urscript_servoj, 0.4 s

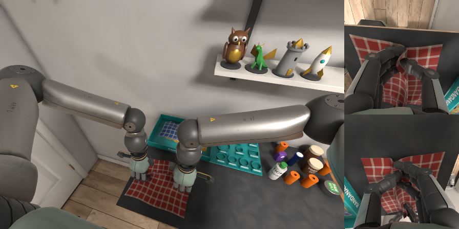R joints 93 1 -109 107 -71 -1 15, 370 55 40, -3 0 -100, -100 0 3, 0, tips 0 -9 143, 23 -5 143, 0 7 147, -23 -6 143. L joints 96 49 -121 127 -67 -11 -15, 371 233 16, -3 0 -100, 100 0 -3, 0, tips 0 5 141, 23 -4 144, 0 -11 145, -23 -4 144. Torso joints 789. Base. Camera 133 27 650, 69 22 -69, 31 -95 0
servoj([1.6292, 0.0100, -1.8981, 1.8598, -1.2326, -0.0124, 0.2614]) # right
rq_move(255) # right
set_thumb([0.000, -0.009, 0.143]) # right
set_index([0.023, -0.005, 0.143]) # right
set_middle([0.000, 0.007, 0.147]) # right
set_ring([-0.023, -0.006, 0.143]) # right
servoj([1.6831, 0.8544, -2.1191, 2.2250, -1.1617, -0.1873, -0.2689]) # left
rq_move(255) # left
set_thumb([0.000, 0.005, 0.141]) # left
set_index([0.023, -0.004, 0.144]) # left
set_middle([0.000, -0.011, 0.145]) # left
set_ring([-0.023, -0.004, 0.144]) # left
set_torso([0.789])
set_base([0.000, 0.000, 0.0000])

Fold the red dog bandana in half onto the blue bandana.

servoj([1.6327, 0.0122, -1.8946, 1.8642, -1.2352, -0.0098, 0.2637]) # right
rq_move(254) # right
set_thumb([0.000, 0.002, 0.138]) # right
set_middle([0.000, -0.004, 0.142]) # right
set_ring([-0.023, -0.007, 0.143]) # right
servoj([1.6969, 0.8588, -2.1109, 2.2378, -1.1735, -0.1767, -0.2583]) # left
set_thumb([0.000, -0.003, 0.138]) # left
set_index([0.023, -0.002, 0.143]) # left
set_middle([0.000, -0.002, 0.143]) # left
set_ring([-0.023, -0.001, 0.144]) # left
set_base([0.000, 0.000, -0.0001])
